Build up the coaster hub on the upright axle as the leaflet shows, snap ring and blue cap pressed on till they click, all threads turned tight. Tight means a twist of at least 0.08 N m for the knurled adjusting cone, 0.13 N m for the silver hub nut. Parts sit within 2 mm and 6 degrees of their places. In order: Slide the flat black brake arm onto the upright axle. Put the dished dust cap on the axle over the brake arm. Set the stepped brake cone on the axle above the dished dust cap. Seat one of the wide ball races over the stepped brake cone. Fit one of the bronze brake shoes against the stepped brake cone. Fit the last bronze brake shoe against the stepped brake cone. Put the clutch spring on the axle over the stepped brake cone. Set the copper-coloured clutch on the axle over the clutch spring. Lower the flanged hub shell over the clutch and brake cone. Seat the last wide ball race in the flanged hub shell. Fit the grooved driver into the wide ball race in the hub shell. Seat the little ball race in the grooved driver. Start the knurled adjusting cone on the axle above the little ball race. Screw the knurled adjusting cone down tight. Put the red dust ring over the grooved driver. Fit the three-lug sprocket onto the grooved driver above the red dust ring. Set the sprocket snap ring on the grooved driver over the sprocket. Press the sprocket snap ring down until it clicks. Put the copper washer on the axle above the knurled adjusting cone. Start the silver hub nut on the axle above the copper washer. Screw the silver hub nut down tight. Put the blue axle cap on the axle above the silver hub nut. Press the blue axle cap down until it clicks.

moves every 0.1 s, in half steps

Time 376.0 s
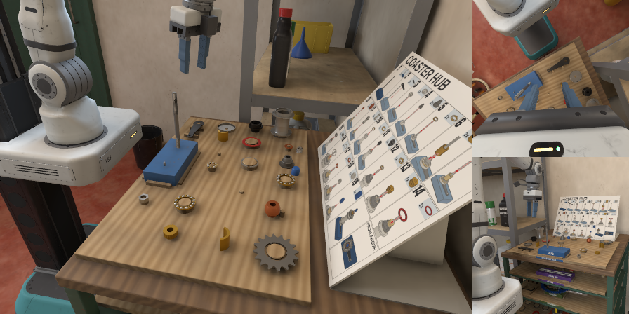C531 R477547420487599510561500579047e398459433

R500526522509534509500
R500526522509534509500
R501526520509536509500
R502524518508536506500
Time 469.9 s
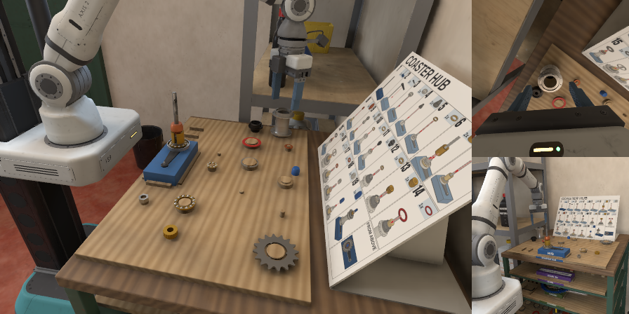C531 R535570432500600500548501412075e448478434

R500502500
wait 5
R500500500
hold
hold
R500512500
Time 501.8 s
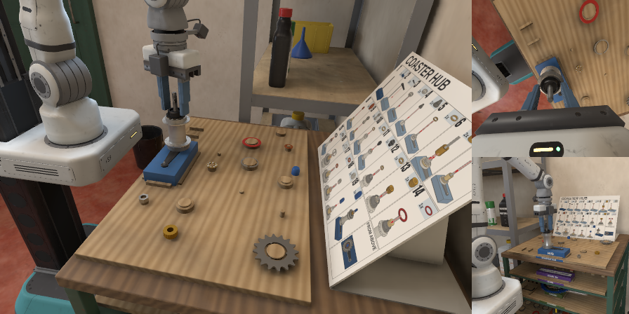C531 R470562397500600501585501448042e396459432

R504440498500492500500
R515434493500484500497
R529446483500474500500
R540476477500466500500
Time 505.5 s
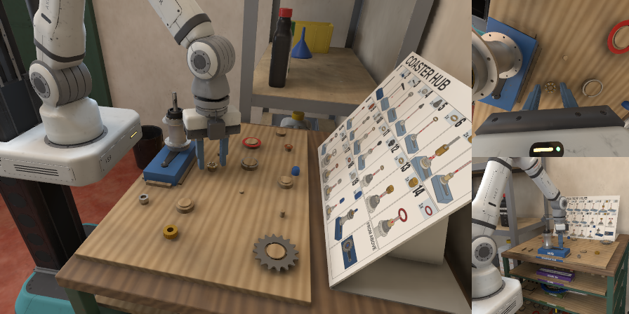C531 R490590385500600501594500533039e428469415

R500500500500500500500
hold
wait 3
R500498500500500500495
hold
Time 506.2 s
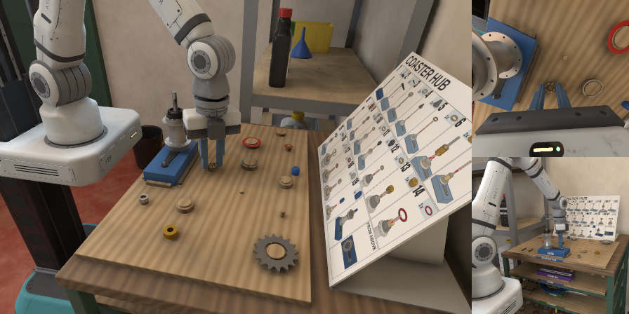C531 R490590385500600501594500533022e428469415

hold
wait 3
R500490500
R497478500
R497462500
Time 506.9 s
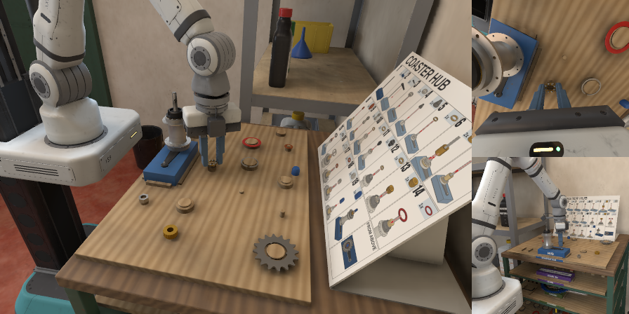C531 R490588385500600501594500533022e426468416

R496444502
R488422506
R479404512
R467398519
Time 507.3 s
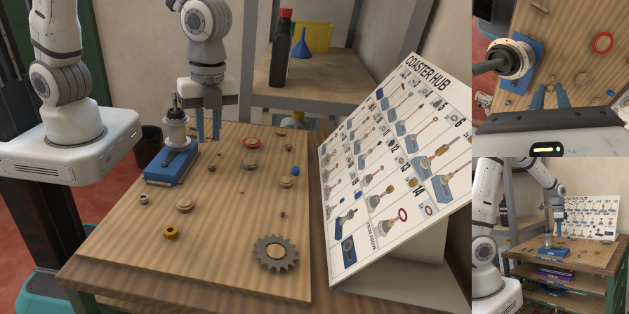C531 R488572386500600501594500533022e416464421

R458402525
R448414529
R441428532
R445450530
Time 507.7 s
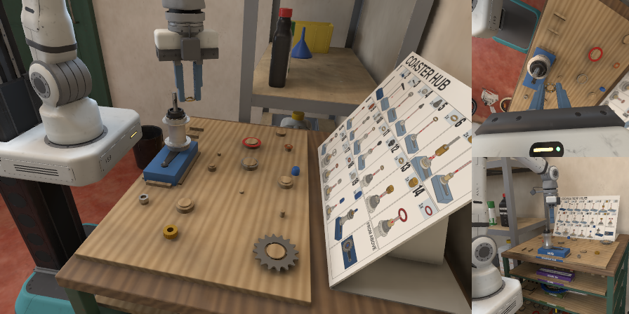C531 R477552392500600501594500533022e399459430

R454472527
R471494517
R484506509
R496510502
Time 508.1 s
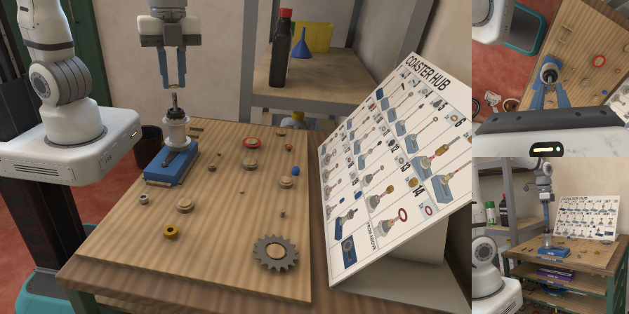C531 R470550396500600501594500533022e391459434

R499508502
hold
hold
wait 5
R500502500
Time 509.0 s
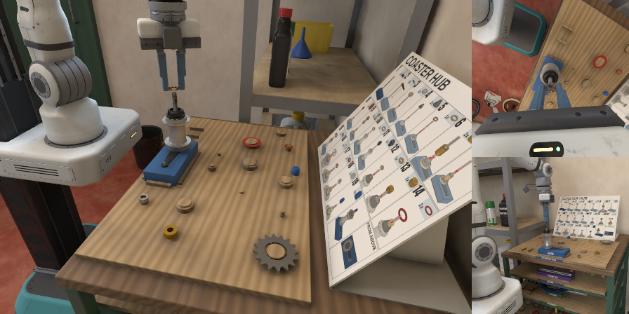C531 R470551397500600501594500533022e391459434

R500504500
R500506500
R500510500
R501512498
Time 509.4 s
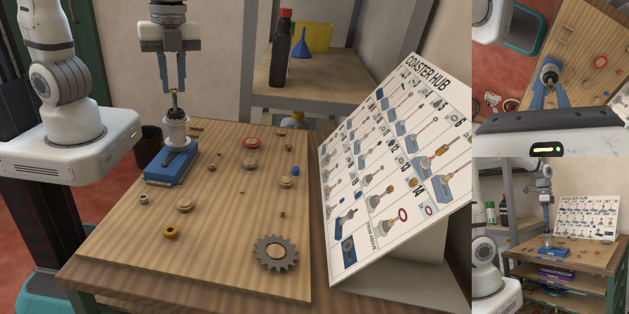C531 R470552397500600501594500533022e392459434

R501516498
R500526500
R499534502
R500530500
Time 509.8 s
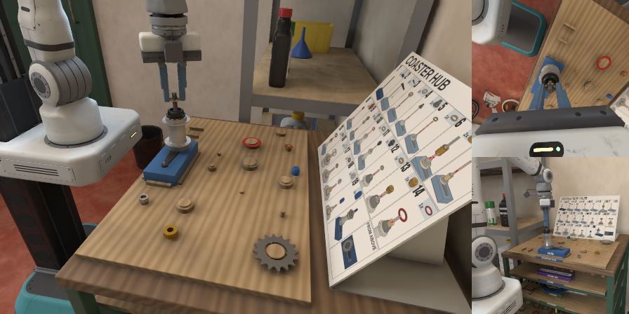C531 R470557397499600501594500533022e394459433

R500524500
R500518500
R500514500
hold
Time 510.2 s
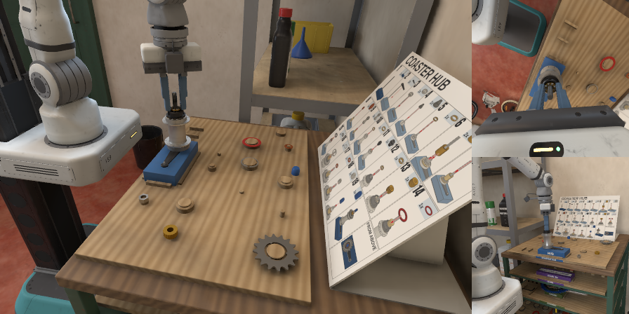C531 R470562397500600501594500533022e396459432

hold
hold
R500500500500500500510
R500500500500500500507
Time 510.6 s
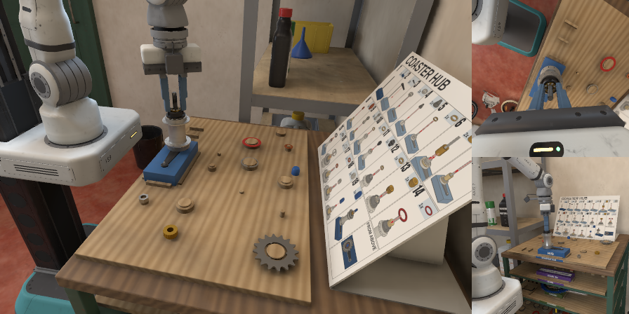C531 R470562397500600501594500533027e396459432

hold
hold
R500498500
R500494500
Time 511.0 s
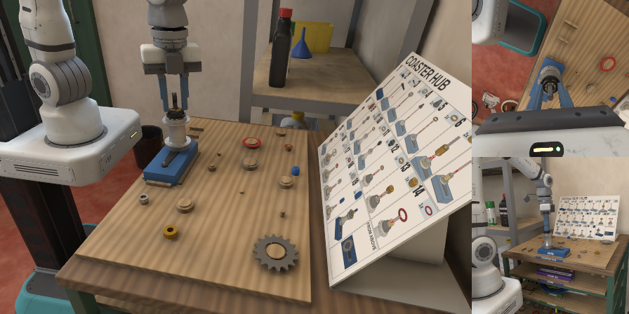C531 R470562397500600501594500533029e396459432

R500492500
R500492500
R500494500
R500496500
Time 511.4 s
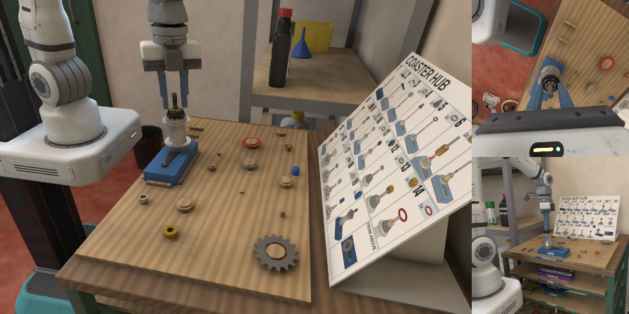C531 R470560397500600501594500533029e395459432

hold
R500500500500500500486
hold
hold
hold
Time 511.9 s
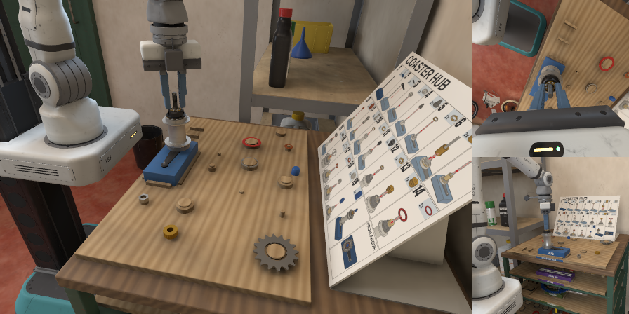C531 R470560397500600501594500533016e395459432

hold
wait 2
R500504500
R500508500
R500512500
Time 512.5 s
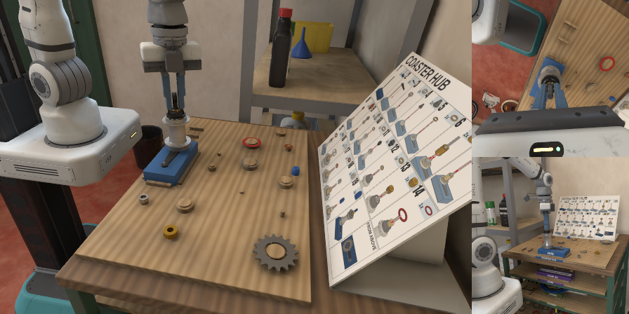C531 R470561397500600501594500533015e395459432

R500516500
R500522500
R500524500
R500524500
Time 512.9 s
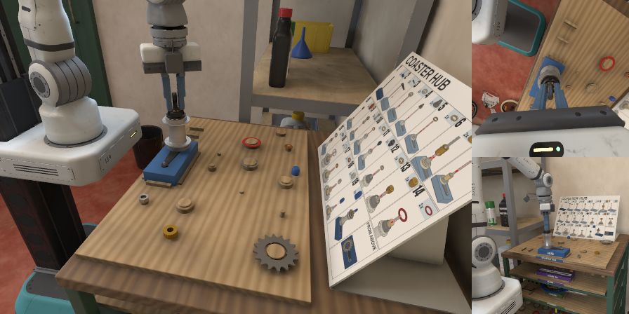C531 R470562397500600501594499533015e396459432

hold
hold
hold
R498508499
R498492499499500502524
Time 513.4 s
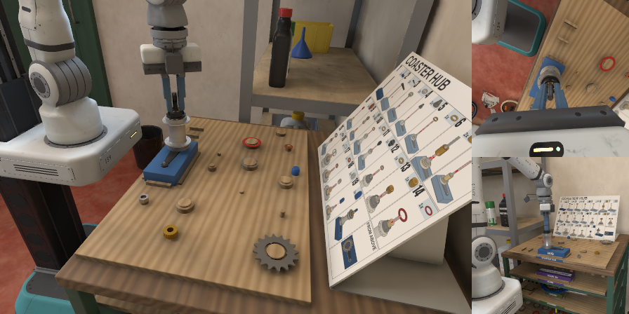C531 R470562397500600501594500533015e396459432

R498460499
R498424499500498500500
R500402490500494500500
R500396478500490500500
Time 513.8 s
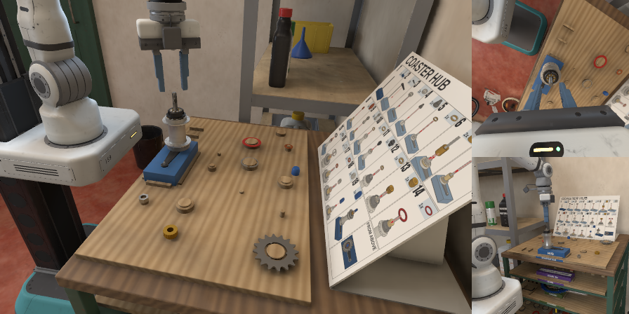C531 R470548395500600500594500535039e391459434

R504398463500488500500
R505408447500484500500
R510430424500482503500
R510454405500482503500
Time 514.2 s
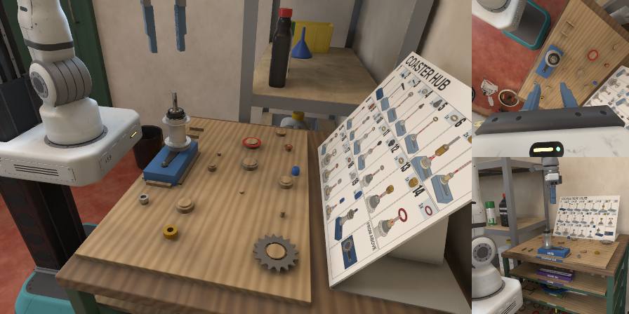C531 R471528384500600501589500545039e392459433

R512488396500482500500
R510518395500482500500
R512544399499482502500
R512560406497482500500
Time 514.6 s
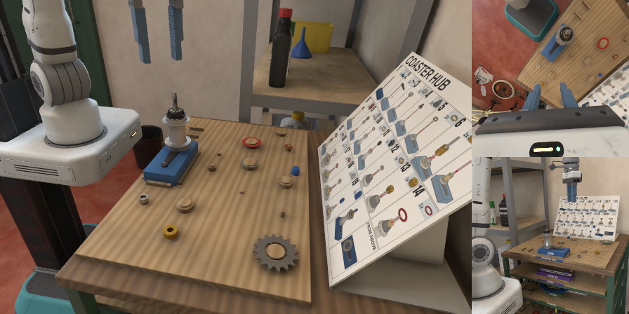C531 R474530362499600501582500557039e404461422

R510574416498482499500
R508582425498482499500
R509592435500482500500
R507598444500484500500
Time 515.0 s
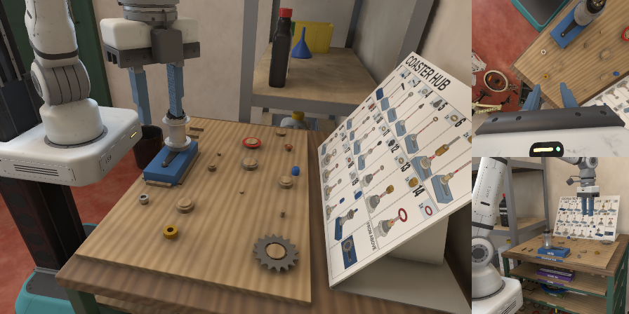C531 R476548345499600501574499568039e413465410

R505602455498484499500
R506602463498486499500
R504600473498490499500
R501596481500494500500
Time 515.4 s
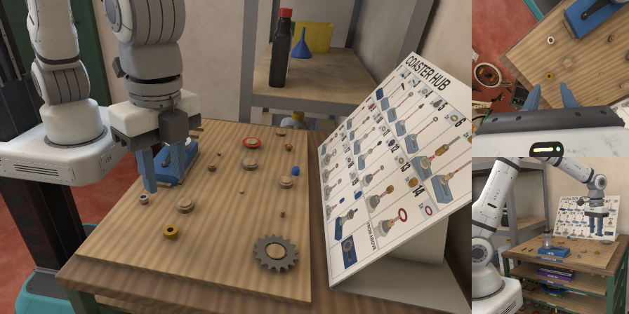C531 R477570337500600501566499575039e421471399

R500578490
R502560494
R501540498
R500524500
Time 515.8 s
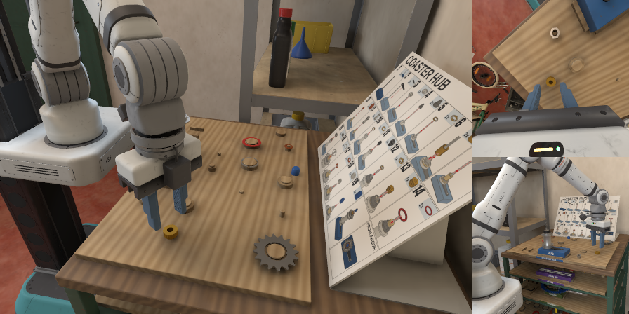C531 R477584335500600501566499575039e425475394

R500512500
R500506500
hold
hold
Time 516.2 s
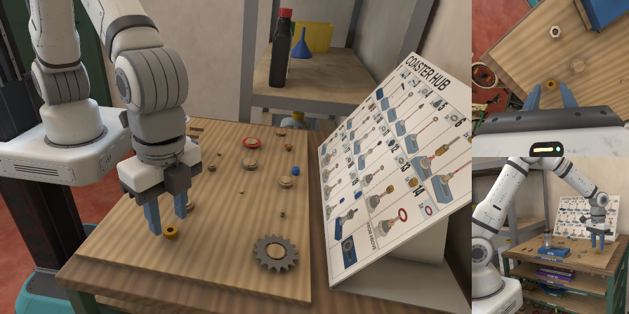C531 R477586335500600501566499575039e425476393

hold
R500500500
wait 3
R500508500
R502516501
R502524501
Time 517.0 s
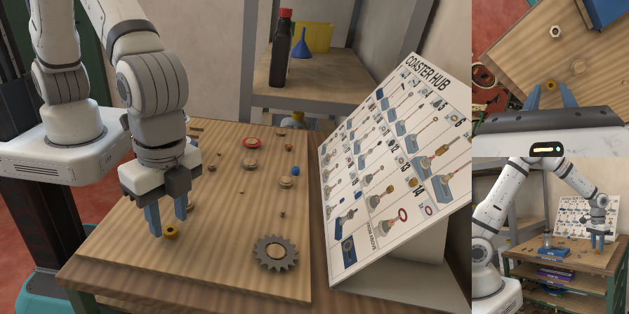C531 R477588335500600501566499575039e426476393

R500526500
R500522500
R500514500
R500506500
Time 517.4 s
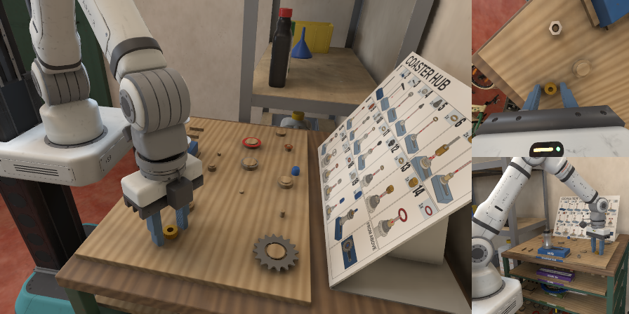C531 R477593335500600501566499575039e427478391

hold
R499500502500500500477
hold
hold
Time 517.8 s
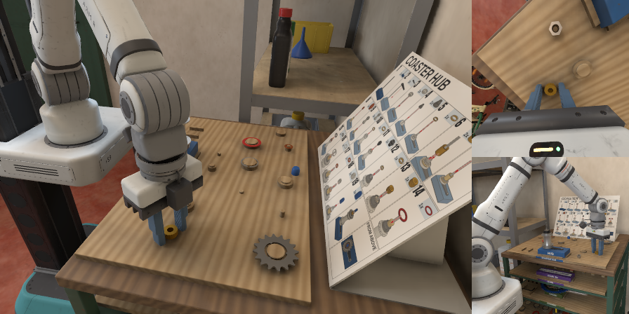C531 R477593336500600501566499575029e427478391

hold
hold
hold
hold
R500500500500500500492
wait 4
R500490500
R500480500
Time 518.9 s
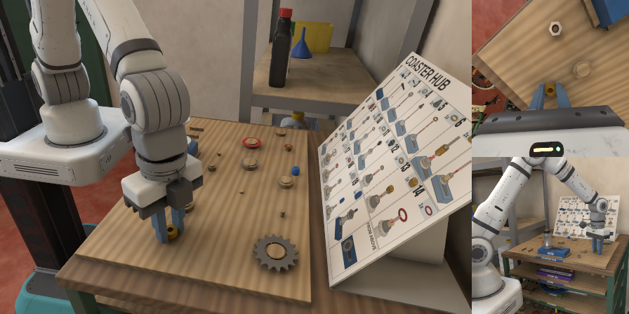C531 R477592336500600501566499575022e427478391

R498466506
R497454518
R494440540
R493432559
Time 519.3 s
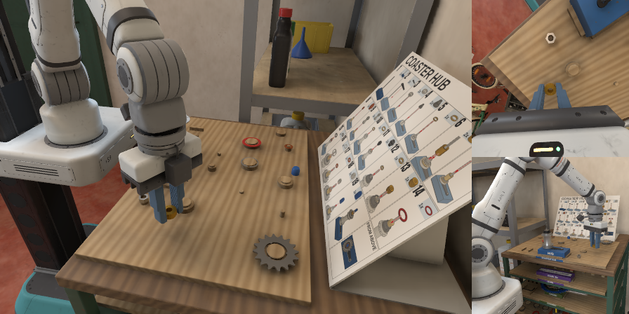C531 R477583340500600501566499575022e423473397

R491430572
R491434579
R490438584
R489440585
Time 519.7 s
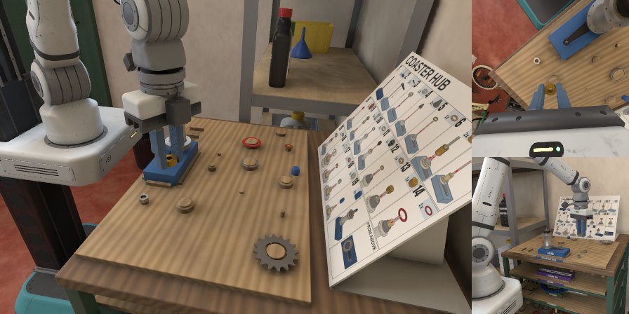C531 R475568357500600501566500575022e414465412

R491444586
R491446589
R490450591
R487452591
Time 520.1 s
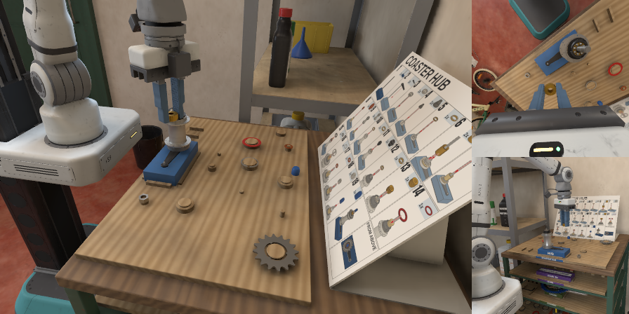C531 R473556376500600500566500575022e402460425

R488460587
R492468577
R495480563
R496492548
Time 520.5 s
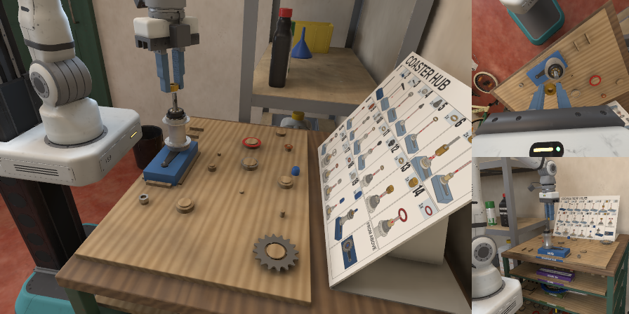C531 R470549393499600501566500575022e392459433

R498504528
R499510512
R500510503
R500506500
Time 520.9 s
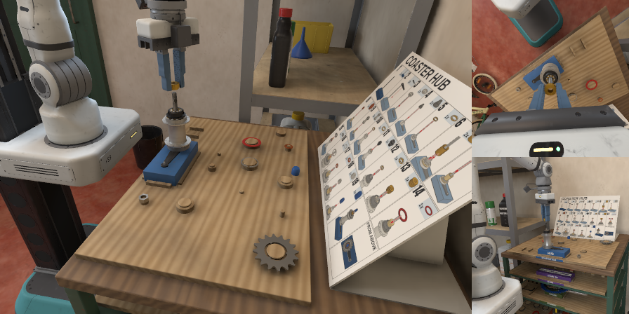C531 R470550397499600501566500575022e391459434

hold
hold
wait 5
R500502500
R500504500
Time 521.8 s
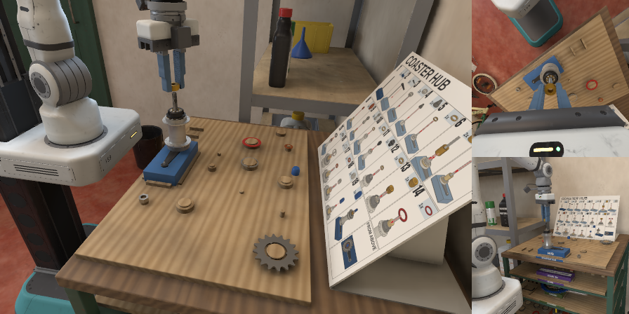C531 R470551397499600501566500575022e391459434

R500508500
R500510500
R500512500
R500514500
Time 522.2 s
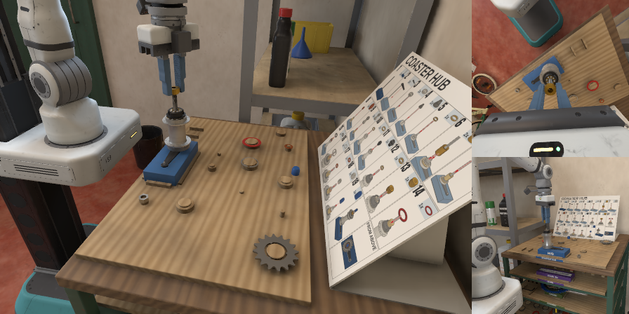C531 R470553397499600501566500575022e392459433

R500520500
R500526500
R500526500
R500522500
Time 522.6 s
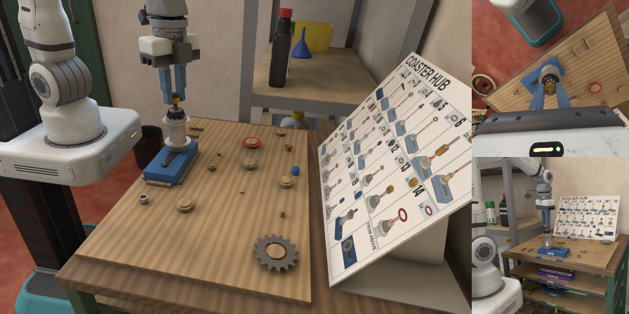C531 R470558397499600501566500575022e394459432

R500516500
R500512500
R500508500
hold
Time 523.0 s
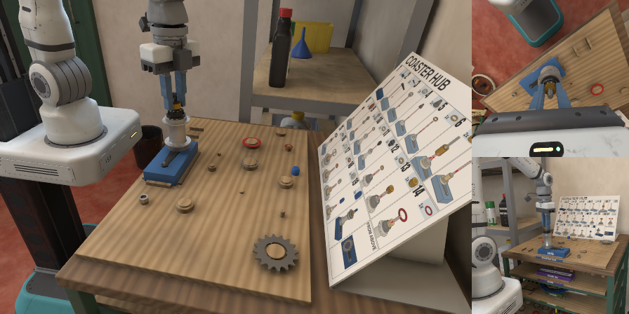C531 R470561397499600501566500575022e395459432

hold
R500502500500540500500
R500502500500582500500
R500502500500598500500
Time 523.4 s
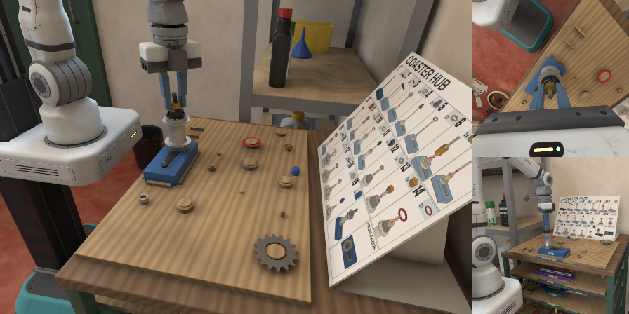C531 R470561397500600501589500545022e395459432

R498502499500598500500
R498502499500598500500
R498502499499600502500
R498502499499600502500
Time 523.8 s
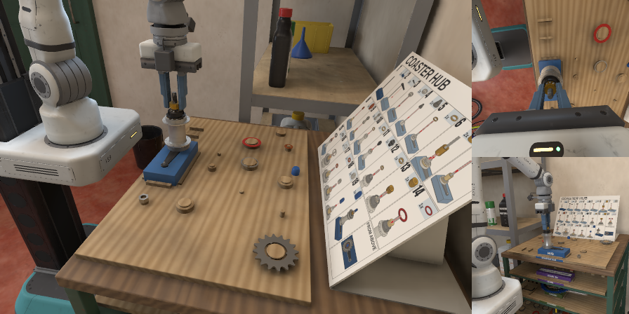C531 R470561397500600501596501473022e395459432

R498502499500596500500
R498502499500572500500
R498502499500548503500
R498502499502536501500
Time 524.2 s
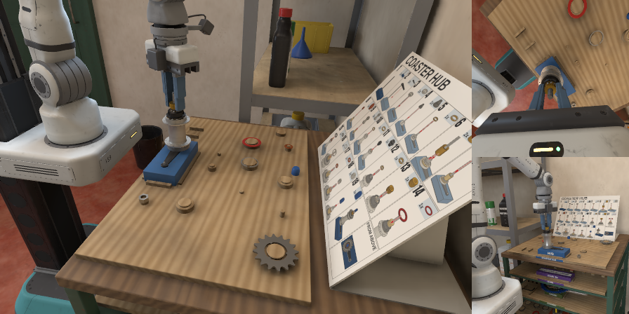C531 R470561397499600501573501431022e395459432

R498502499500534500500
R498502499499532502500
R498502499499536502500
R498502499500560500500
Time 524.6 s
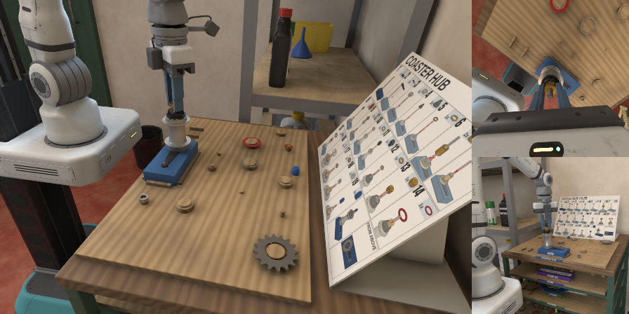C531 R470561397500600501551501414022e395459432

R497502500500586500500
R497502500500598503500
R497502500502592501500
R497502500500558500500
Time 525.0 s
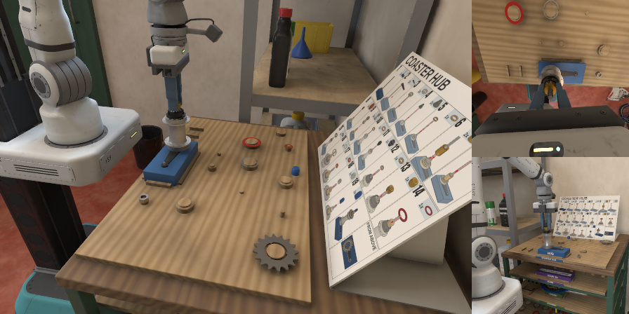C531 R470561397500600501488501401022e395459432

hold
hold
hold
R500500500500500500500
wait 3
R500500500500500500510
R500500500500500500508
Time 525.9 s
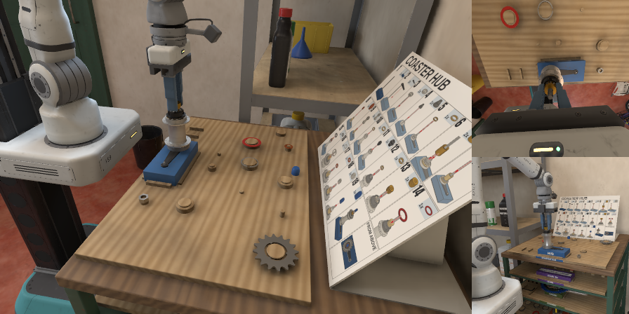C531 R470561397500600501484501401022e395459432

hold
hold
hold
hold
R500500500500484500500
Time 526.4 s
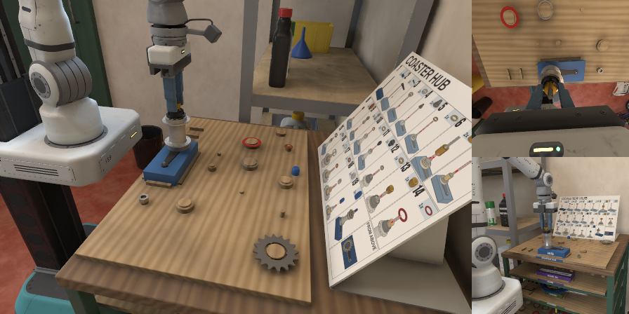C531 R470561397500600501484501401030e395459432

R497500500500444500500
R497502500500408500500
R500502500500396500500
R500500500500394500500
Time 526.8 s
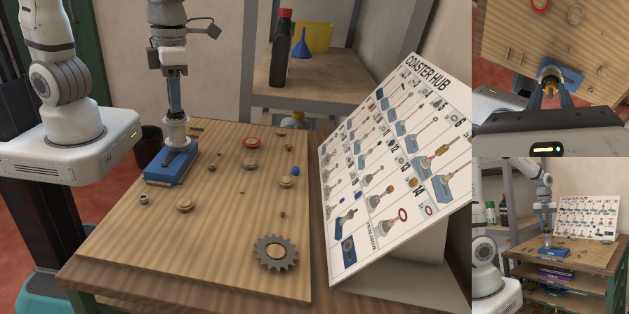C531 R470561397500600501541501409030e395459432

R500498500500392500500
R500498500500392500500
R500500500500394500500
R500500500500394500500
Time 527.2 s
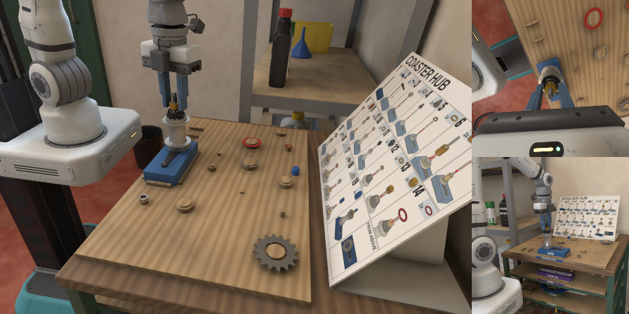C531 R470561397499600501594501467030e395459432

R500500500500394500500
R500500500500392500500
R500500500500392500500
R500498500500394500500
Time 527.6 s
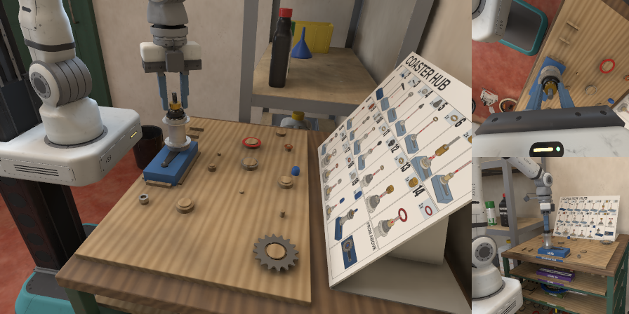C531 R470561397499600501589500546030e395459432

R500498500500394500500
R500500500500394500500
R500500500500392500500
R500498500500392500500
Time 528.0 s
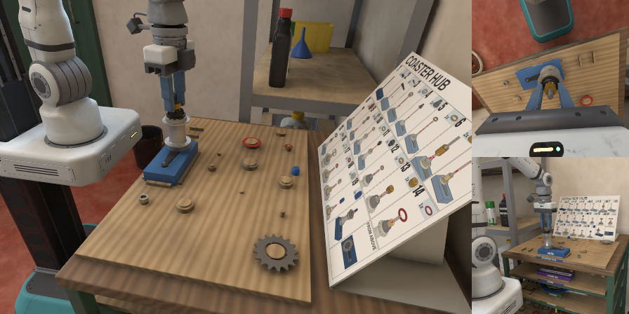C531 R470561397500600501529500596030e395459432

R500498500500394500500
R500500500500394500500
R500500500500394500500
R500500500500392500500
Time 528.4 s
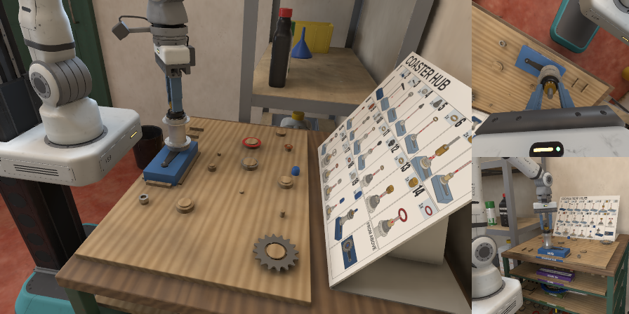C531 R470561397500600501451499587030e395459432

R500498500500392500500
R500498500500394500500
R500500500500394500500
R500500500500394500500
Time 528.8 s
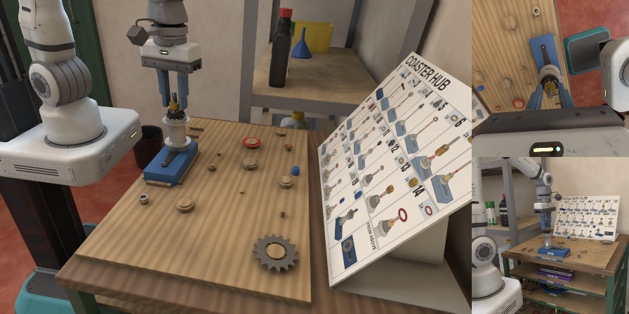C531 R470561397500600501403499525030e395459432

R500500500500392500500
R500498500501392498500
R500498500501394498500
R498500499500410500500
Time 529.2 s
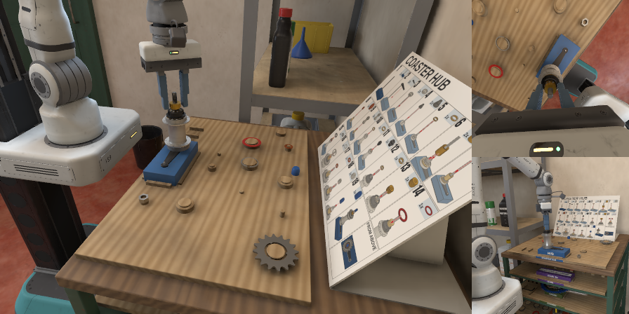C531 R470560397500600501415501447030e395459432

R500500500500450500500
hold
hold
R498500499500502500488
